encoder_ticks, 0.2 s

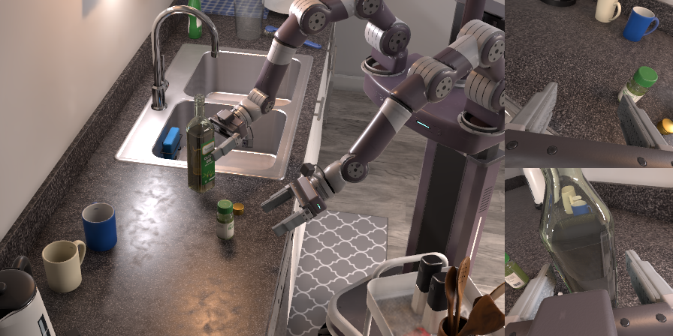R joints 11 40 46 72 -24 -53 10, 665 -235 128, 95 14 -28, 15 -99 -1, 94. L joints -2 29 68 40 138 22 32, 684 110 123, 82 -28 -50, -32 -95 1, 80. Torso joints 821. Camera 1500 1155 1189, -48 -67 -57, -82 57 2
2176,2502,2571,2863,1773,1446,2161,94,2023,2383,2827,2499,3618,2297,2410,80,821

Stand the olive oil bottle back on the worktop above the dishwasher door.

2168,2531,2552,2831,1777,1467,2167,94,2060,2378,2645,2678,3459,2182,2585,80,821
